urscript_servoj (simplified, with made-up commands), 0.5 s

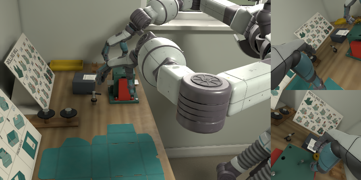R joints 129 60 -109 114 62 -57 57, 740 -243 176, 3 -1 -100, 99 14 3, 45, tips 21 25 153, 34 90 154, 9 90 154. L joints 118 50 -95 126 50 -67 70, 679 81 200, 13 -4 -99, -96 25 -13, 119, tips 21 13 152, 34 -129 154, 9 -130 155. Torso joints 464. Base. Camera 503 1159 758, 8 -88 -47, -99 -11 5
right: servoj([2.2436, 1.0385, -1.8952, 1.9888, 1.0743, -0.9872, 0.9898])
right: rq_move(159)
right: set_thumb([0.021, 0.025, 0.153])
right: set_index([0.034, 0.090, 0.154])
right: set_middle([0.009, 0.090, 0.154])
left: servoj([2.0662, 0.8770, -1.6496, 2.1922, 0.8640, -1.1770, 1.2216])
left: rq_move(0)
left: set_thumb([0.021, 0.013, 0.152])
left: set_index([0.034, -0.129, 0.154])
left: set_middle([0.009, -0.130, 0.155])
set_torso([0.464])
set_base([0.000, 0.000, 0.0000])

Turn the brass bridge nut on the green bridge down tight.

right: servoj([2.2839, 1.0182, -1.9488, 1.8900, 1.3212, -0.7811, 0.5719])
right: rq_move(177)
left: servoj([2.0706, 0.8773, -1.6473, 2.1921, 0.8679, -1.1788, 1.2194])
left: set_thumb([0.021, 0.012, 0.153])
left: set_index([0.033, -0.130, 0.154])
set_torso([0.462])
set_base([0.000, 0.000, -0.0003])
